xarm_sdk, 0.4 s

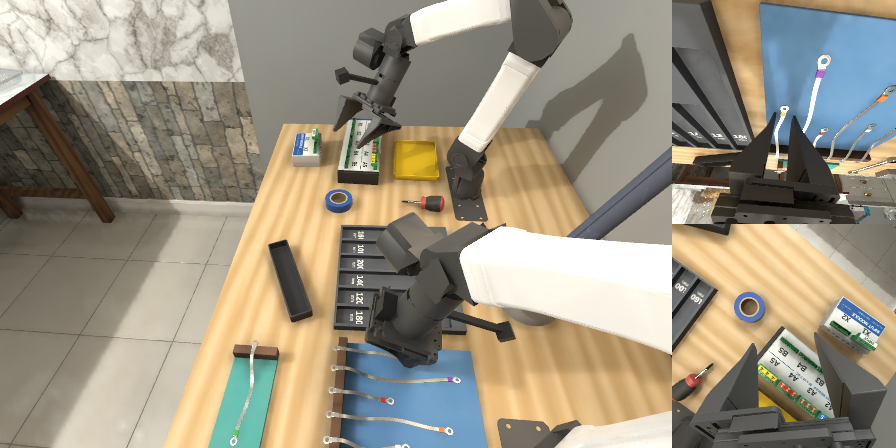R 339 -337 923, 43 28 -86, 73 -67 15, 75. L 213 129 821, 33 -1 -94, 11 99 3, 21. Camera 288 394 1367, 8 -71 -70, -100 -9 -3
right.set_servo_cartesian([339.1, -336.6, 923.3, 170.3, -29.2, 52.4])
right.set_gripper_position(850)
left.set_servo_cartesian([212.7, 128.6, 821.0, 178.4, 19.4, 173.4])
left.set_gripper_position(238)

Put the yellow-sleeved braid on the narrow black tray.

left.set_servo_cartesian([213.5, 126.9, 819.7, 178.7, 19.5, 172.9])
left.set_gripper_position(164)
